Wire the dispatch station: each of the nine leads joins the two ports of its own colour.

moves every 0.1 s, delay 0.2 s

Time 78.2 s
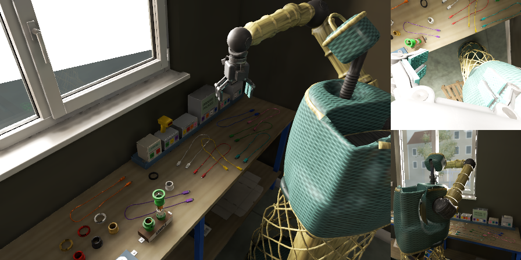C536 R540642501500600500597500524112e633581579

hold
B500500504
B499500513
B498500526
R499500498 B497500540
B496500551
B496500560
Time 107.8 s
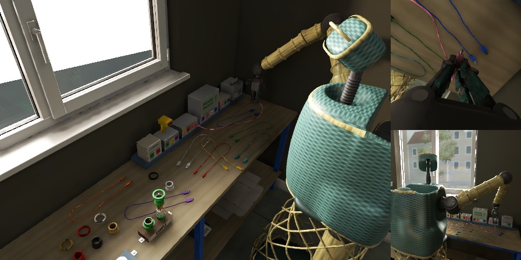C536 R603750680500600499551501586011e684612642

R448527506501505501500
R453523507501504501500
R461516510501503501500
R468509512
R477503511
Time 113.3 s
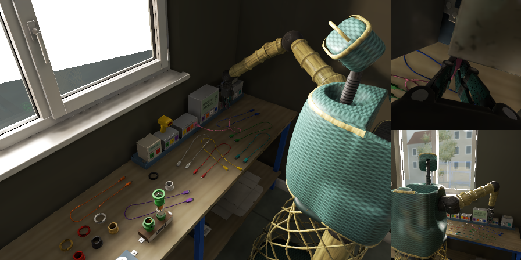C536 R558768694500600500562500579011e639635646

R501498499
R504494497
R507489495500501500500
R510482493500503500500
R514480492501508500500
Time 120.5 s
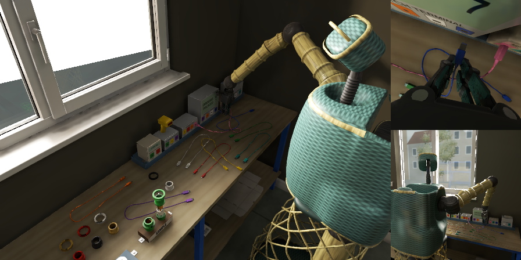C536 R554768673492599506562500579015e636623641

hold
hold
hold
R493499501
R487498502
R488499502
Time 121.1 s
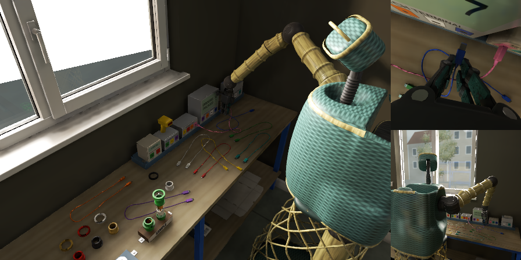C536 R554768673492599507562500579015e636623641

R491499503
R494499504e499506502
R495500504e499506502
R496500503e499504501
Re499501500
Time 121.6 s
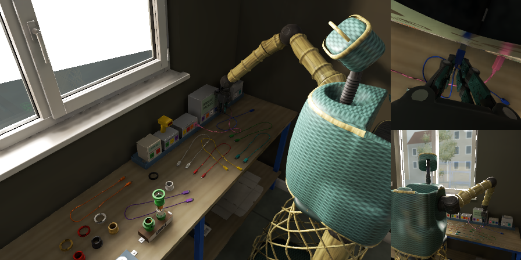C536 R549767675492599506562500579015e633626641

hold
hold
R496500503501500501500
R493500504
R492500506502500502500
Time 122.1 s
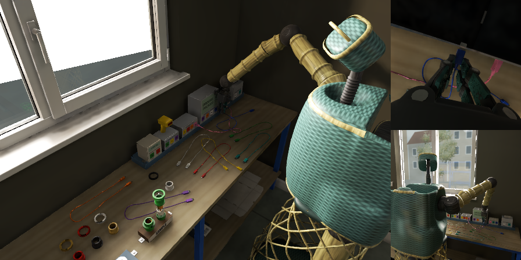C536 R548767675492599506562500579015e633626641

R491500506503500503500
R491499506
R492499505502500503500
R492499506
hold
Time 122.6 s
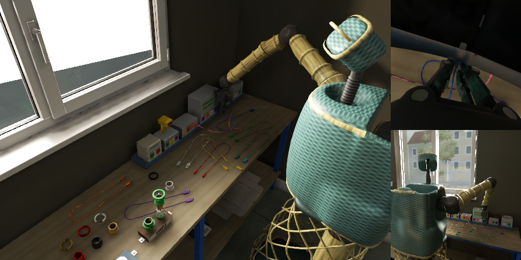C536 R547767676491599508562499579015e632626641

hold
R496499502
R500499499
R501499499
hold
hold
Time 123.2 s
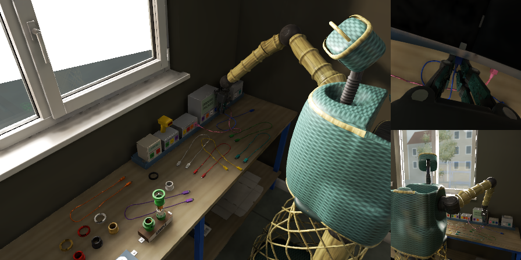C536 R547768676489599509562500579015e632625640

R499498498501500501515
hold
hold
hold
R501498499
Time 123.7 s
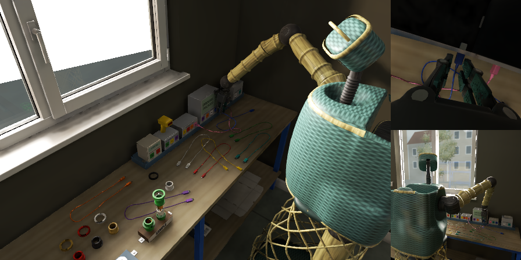C536 R547767676488599510562500578031e632624640

R503495498
R506489496500501500500e510491500
R511482493500502500500
R517480496500508500500
R524484502499518499500
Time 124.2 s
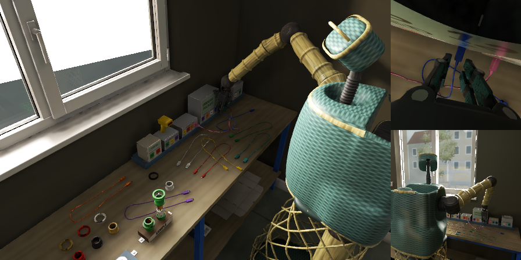C536 R549765675488599510562500578030e634622640

R527490508498525498500
R528496513497530498500e502489495
R528500516497532498500e501494497
R529501516498533498500e500495497
R529501515498533498500
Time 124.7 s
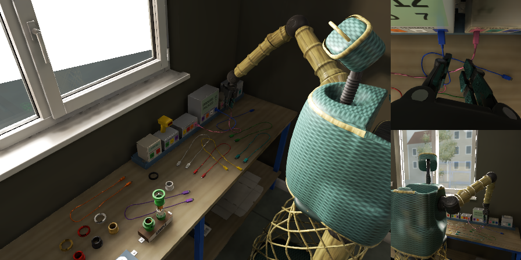C536 R561758677493599511586501551030e638612636

R528501515498533499500
R528500516498532500500
R528500516497532500500e507499502
R529501515497532500500e509501503
R529503515498533500500e508502503
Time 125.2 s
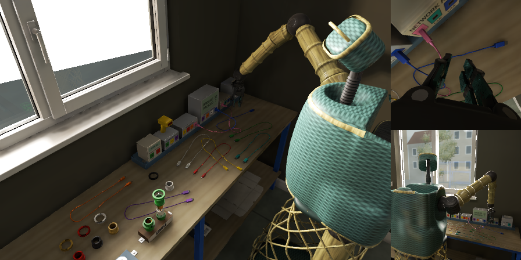C536 R577759686500600508600500492030e639609635

R530505516498533500500
R532508517498532501500
R532512518498529501500
R530516517499525501500
R525517514500518501500
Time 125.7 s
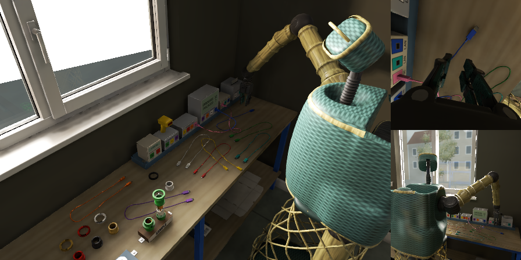C536 R595762696501600501572500431030e645612639

R519515510500511501500e510512508
R512510506500506500500e508509506
R507506503500503500500
R502502501
hold
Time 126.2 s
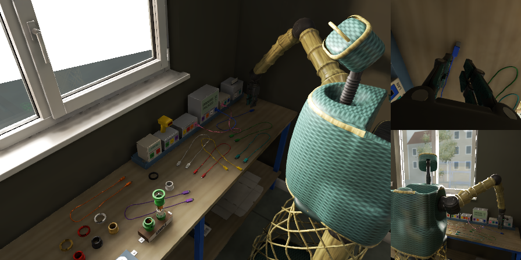C536 R606770702500600499553499415030e649617642

hold
hold
hold
R499499499
hold
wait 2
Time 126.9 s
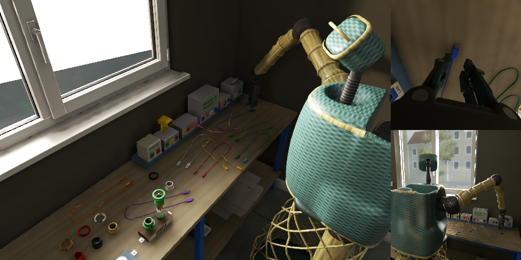C536 R606770703500600499552500415030e650618642

R499509500
R497519502
R497526503
R498525503
R500521500
R500515499
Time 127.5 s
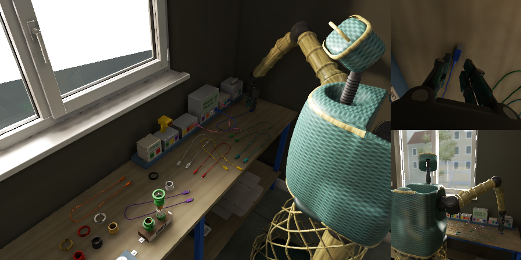C536 R605779704500600499552499415030e646626645

R499509499
R499504499
hold
R500502499
hold
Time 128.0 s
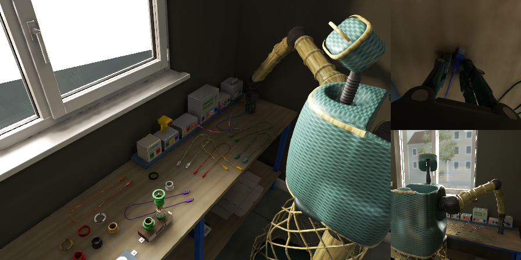C536 R605785704500600500552500415030e645630646

hold
hold
R500501499500500500470
hold
hold
hold
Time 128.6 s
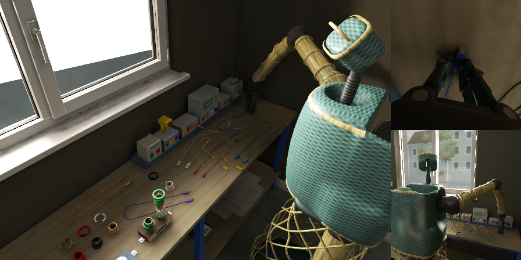C536 R605785704499600500552501415017e645629646

R499497499
R499489499500499500500
R500480500500494500500e510487498
R500475499500487499500e515485498
R500473499500479500500e518484498
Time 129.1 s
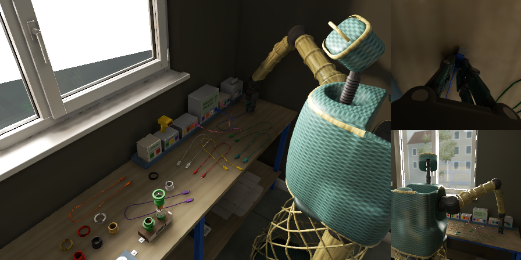C536 R605782704499600500554501416015e645628645

R500473500499473500500e522486499
R499472499499470500500e524487499
R498472499500467500500e524488499
R496474498500466500500e522491499
R494478496500466500500e519495500
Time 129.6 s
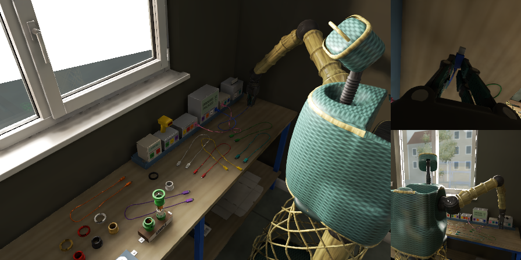C536 R605766704500600500589500454015e659618644

R490483495500466500500e516499501
R487488494500466500500e511502502
R484492493500466500500e507505503
R481496491500466500500e503507504
R480500491500466500500e500511505
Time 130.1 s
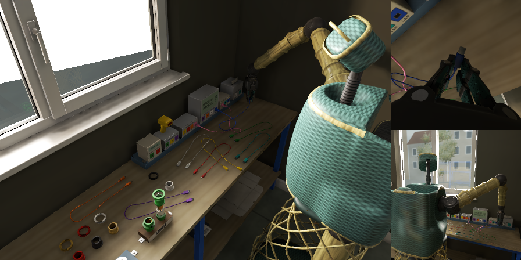C536 R599758701500600500598500518015e666618644

R479504493500465500500
R479512497499468500500
R479521503499472500500
R478523510500479501500
R477516515501488501500
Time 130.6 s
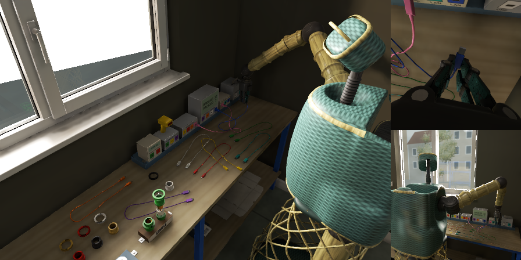C536 R589761699501600499574500567015e664623647

R480508514501495501500e484519504
R485502510e489514503
R490499507
R493499505
R496499502
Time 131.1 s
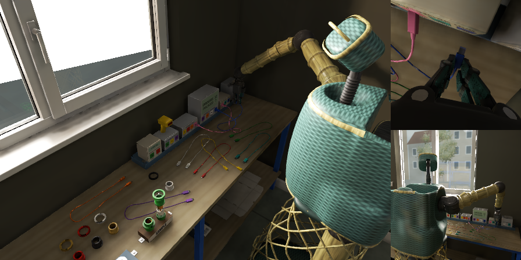C536 R579767706500600500562500579015e656635649

hold
hold
hold
hold
R500500500
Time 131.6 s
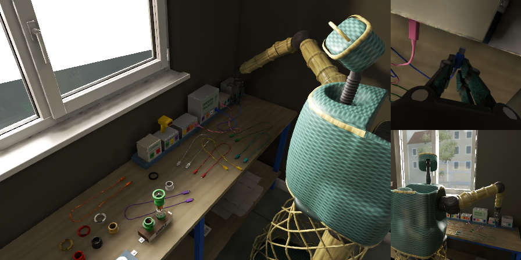C536 R578767707500600500562500578015e654636649

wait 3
R494499501
R489499503
R489500504
R492500504
R493499504
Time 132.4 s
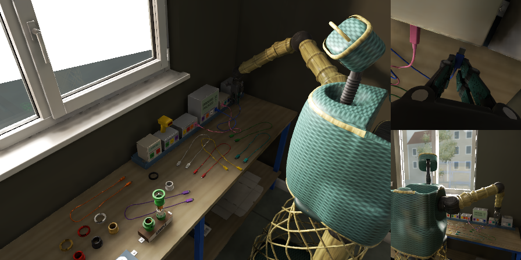C536 R575767708500600500562500578015e651638649

R493499504
hold
hold
hold
R496499503
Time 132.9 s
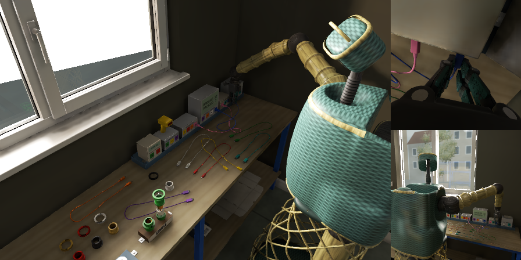C536 R573767710500600500562500578015e649639649

R493499505
R491499507
R491499507
R492499506
R492499507
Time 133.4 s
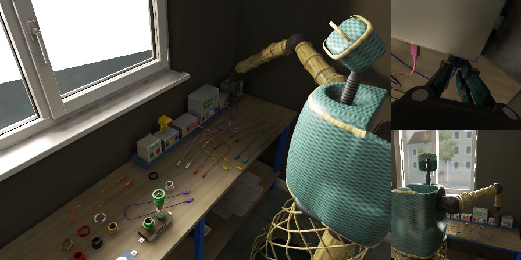C536 R571767711501600499562500578015e647641649

R491499507
hold
hold
R496499503
R500499499
R501499498
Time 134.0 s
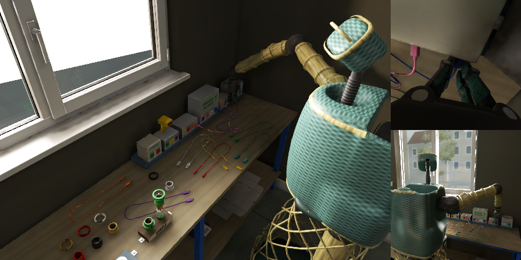C536 R571767711501600499562500578015e646641649

R501499499
R500499499500499500500
hold
R500499498500500500515
hold
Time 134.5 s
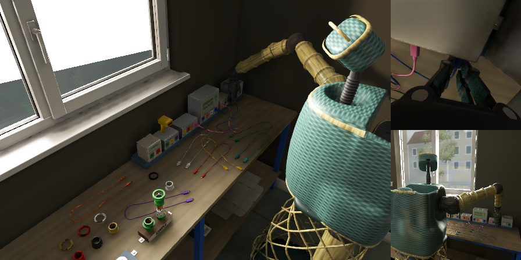C536 R571768711500600500562500578015e648640649

hold
hold
R500499499
R502495498e505498501
R504491496e509493500
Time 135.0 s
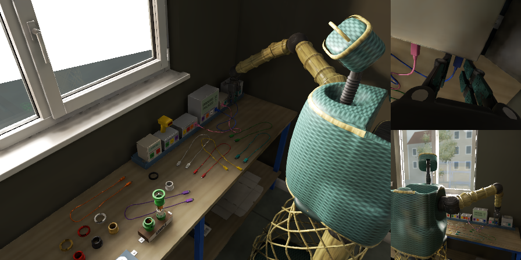C536 R572767710500600500562500578030e648639649

R508484492500499500500e513486499
R509479485500497500500e516479497
R507481472500493500500e517476496
R504487459500488500500e515476495
R500494448500483499500e511478494
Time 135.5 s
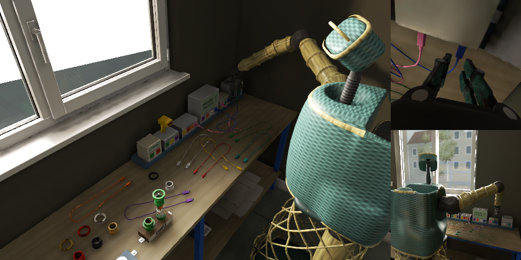C536 R575761707500600500560500580030e654633649

R497498442499480499500
R496500440499479500500
R496500439499479500500
R497500439499479500500e497484493
R496500440499479500500e495487494
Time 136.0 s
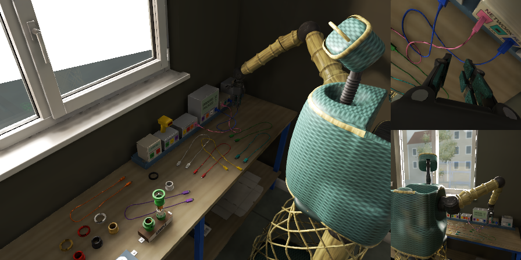C536 R575758680500600501533500594030e659621645

R496501440499479500500e490488493
R496501440500479500500e488487492
R496501440500479500500e485490492
R496500440499479499500e482490492
R496500440499479499500e479491491
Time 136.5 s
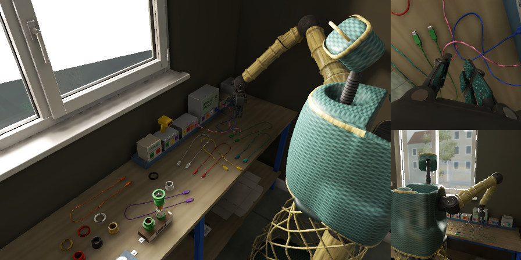C536 R573759644500600501490499599030e652611640

R496501440499479500500e476491489
R496501440499479500500e474491488
R496501441499479500500e471492487
R497504441499480500500e466495485
R497508443499481500500e462499484
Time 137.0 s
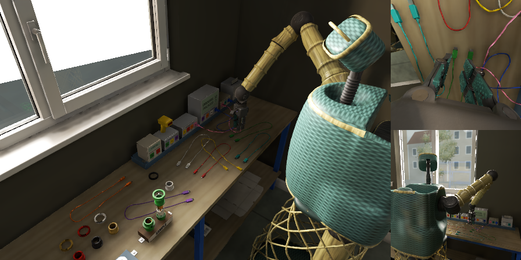C536 R570759614500600501455499589030e641607635

R497514451500484500500e462505486
R497518460499487500500
R499518471499490500500
R499515480499493500500
R499509488
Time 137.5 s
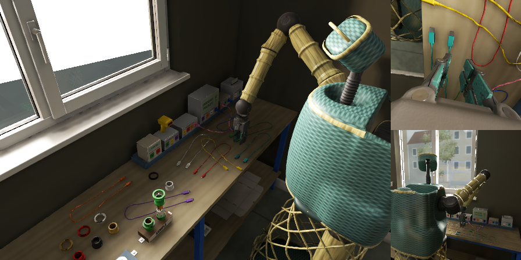C536 R569765586500600501429500570030e621607627

R500505494500499500500
hold
hold
hold
hold
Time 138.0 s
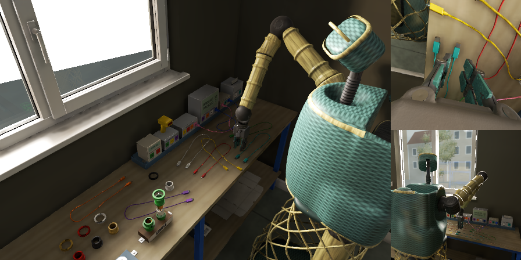C536 R568770580500600500424500565030e613610624

hold
hold
R500500501
hold
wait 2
R501510498500499500500
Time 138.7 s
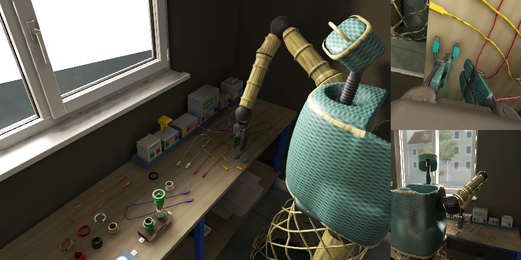C536 R568770581500600500424500565030e613610624

R501520497
R501525498500499500500e487522504
R500525499500499500500e490523506
R501521499
R501516499
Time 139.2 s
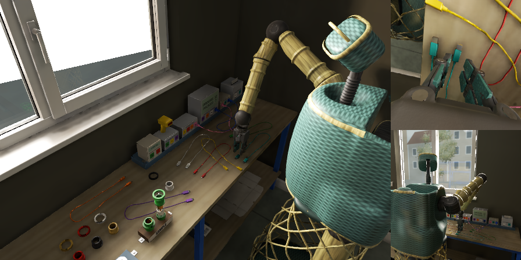C536 R569779580501600500423500564030e609616625

R500509499
R500505500
R500502500
hold
hold
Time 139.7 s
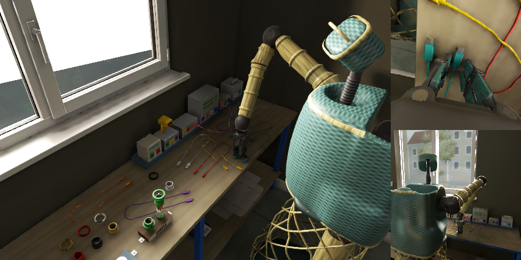C536 R569785580500600500423500564030e606623626

hold
hold
R500500500500500500470
hold
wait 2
R500496499
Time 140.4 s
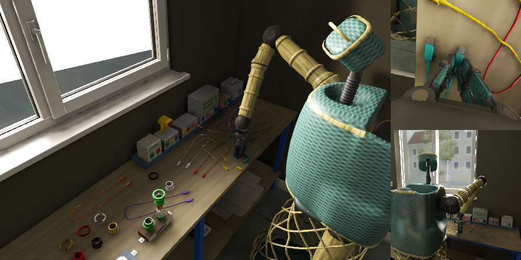C536 R569785580500600500423500564015e606623627

R500488499
R500478500500501500500
R500469500500503500500e515474497
R500460499500505500500e522468497
R500452500500507500500e528462495
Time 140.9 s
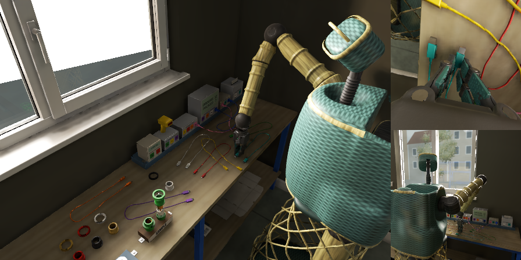C536 R569780580500600500423500564015e608618625

R501446502500509500500e535460494
R501443505500511499500e543462497
R505446515500513499500e551469502
R509453529500514500500e558477507
R513466542499515500500e559487511
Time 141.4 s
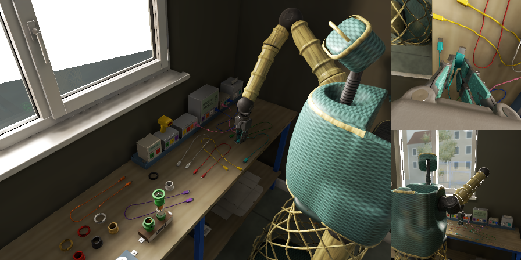C536 R569750581500600501435499576015e631595623

R516480551500515499500e555498514
R518491557500515499500
R518498558500514499500
R518500558501513500500e538509512
R518501558502513500500e536511511
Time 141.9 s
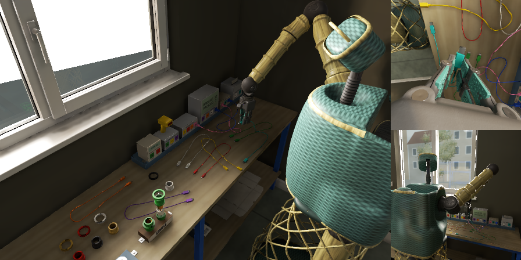C536 R577737604500600499456500590015e656593629

R519501558501513499500e533512509
R519501558501513499500e530512507
R518500558501513500500e528510506
R519501558501513499500e524512507
R519501558501513499500e521512506
